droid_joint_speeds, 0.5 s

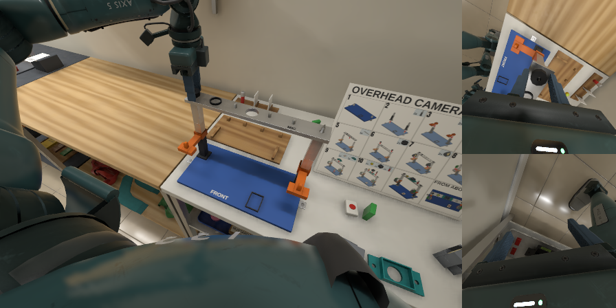R joints 18 39 -109 55 -158 15 -137, 138 -355 430, 0 -1 -100, -66 76 -1, 110. L joints 114 58 -107 95 -79 92 141, 477 327 1055, 2 2 -100, 96 27 2, 40. Torso joints 401. Base. Head 26 49. Camera 100 34 1327, 60 29 -75, 44 -90 0

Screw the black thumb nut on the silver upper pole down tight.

[0.00, 0.00, 0.00, 0.00, 0.00, 0.00, 0.00, 0.00, 0.00, 0.00, 0.00, 0.00, 0.01, 0.00, 0.68, 1.00, 0.000, 0.000, 0.000, 0.000, 0.00, 0.00]
